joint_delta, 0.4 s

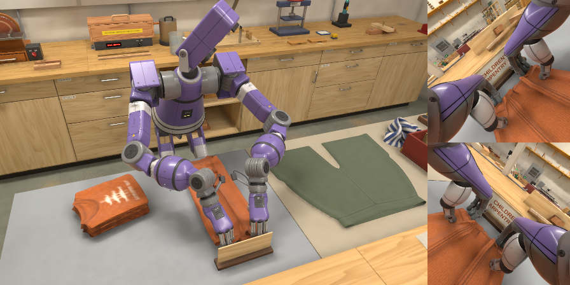R joints 91 19 -59 73 38 -65 31, 672 -50 818, 2 0 -100, 97 26 2, 33, tips 15 23 124, 21 71 126, 4 71 125, -12 71 122. L joints 100 26 -76 75 48 -58 39, 670 67 818, 2 0 -100, -96 26 -2, 33, tips 15 -23 124, 21 -71 125, 4 -71 125, -12 -72 122. Torso joints 361. Base. Camera 1309 -327 1721, -76 28 -58, 33 94 2

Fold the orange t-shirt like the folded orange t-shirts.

R498498499494498505499500t500500500m500499500r500500500 L495497500496493502506499t500499500i500500500m500500500r500503500
